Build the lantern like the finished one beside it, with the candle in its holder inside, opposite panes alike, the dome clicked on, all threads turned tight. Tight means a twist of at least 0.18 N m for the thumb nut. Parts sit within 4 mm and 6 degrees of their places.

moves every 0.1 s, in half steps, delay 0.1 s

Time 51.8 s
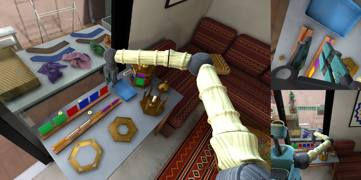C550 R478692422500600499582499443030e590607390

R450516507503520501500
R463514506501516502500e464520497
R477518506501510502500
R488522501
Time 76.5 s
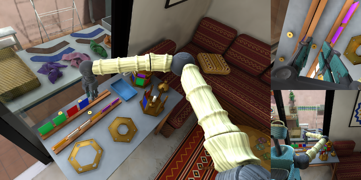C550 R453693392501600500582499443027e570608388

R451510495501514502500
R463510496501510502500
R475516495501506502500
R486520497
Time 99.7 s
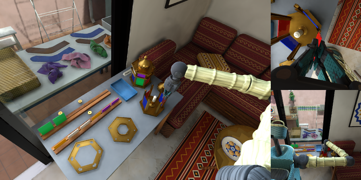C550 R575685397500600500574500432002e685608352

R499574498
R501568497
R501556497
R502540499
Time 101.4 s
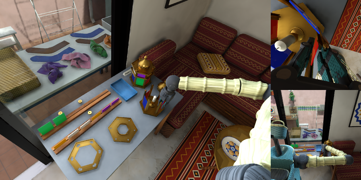C550 R575706397500600500574500433020e682609356

hold
R499476498
R499452498
R499430498
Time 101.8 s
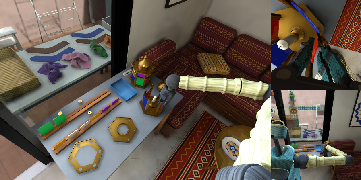C550 R575701397500600500574501432020e683608354

R499418498
R499418498
R496424498
R488434496
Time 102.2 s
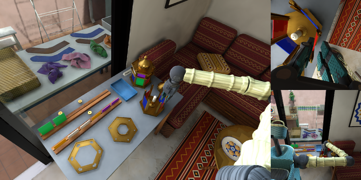C550 R575683396499600501574501433020e686608351

R478448496
R466464492
R452474489
R439488485e456490542
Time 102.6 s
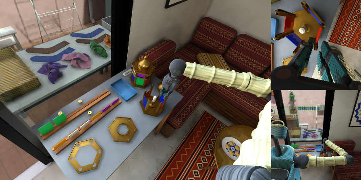C550 R570675395499600500574501433020e684606354

R426498483500500500503e444490550
R412504480500500500503e431488556
R402506476e418488560
R398508474e414488558
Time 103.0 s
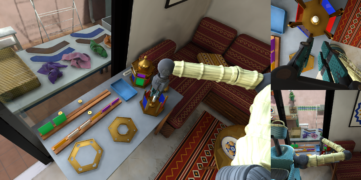C550 R549675390500600500574500432023e667603368

R397508475500500500500
R397510475
R396512474
R394512475e399496544
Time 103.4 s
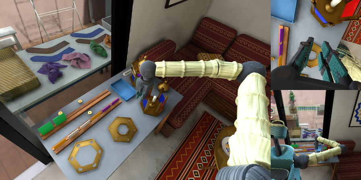C550 R526677385501600500574499432023e644599380

R394514475e396502539
R397516475e394500533
R397516475e398500528
R398512477e399502522
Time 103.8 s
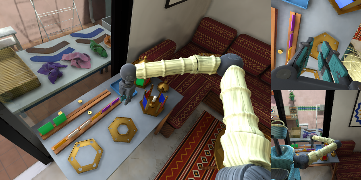C550 R503681380501600500574499432023e620599387

R398514474501500502503e396504517
R397516475e395506513
R397514475e392506508
R397516475e399508503
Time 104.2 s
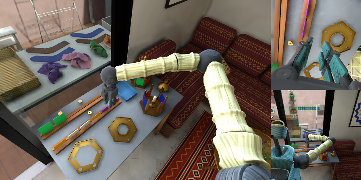C550 R480684374501600500574499432026e596601390

R397514475e400510498
R397516475e397512494
R398514477e398510489
R396514478
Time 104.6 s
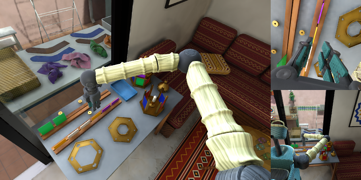C550 R457688369501600500574499432026e572602389

R397518475501498502503
R395512477e401518475
R400516476e404528473
R405516477
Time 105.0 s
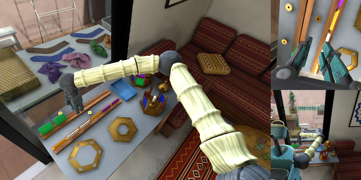C550 R434692363501600500574499433029e549606383

R410514481
R421510483
R435510486e442524471
R450510490
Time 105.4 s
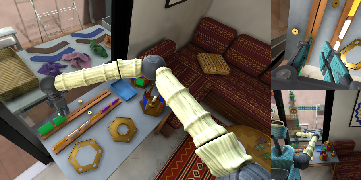C550 R418694359500600500574500433029e535607377

R464512493
R478514496
R488518496
R494514499
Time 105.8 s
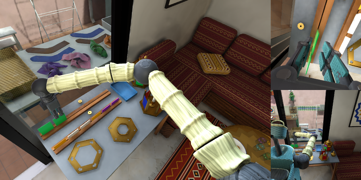C550 R410697358500600500574500433029e526612372

hold
hold
hold
R502512499
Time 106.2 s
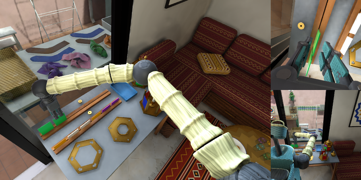C550 R410698358500600500574500433029e526612372

R500524500e499518498
R500532500e495524496
R500534500e495520496
R502530499e499516498
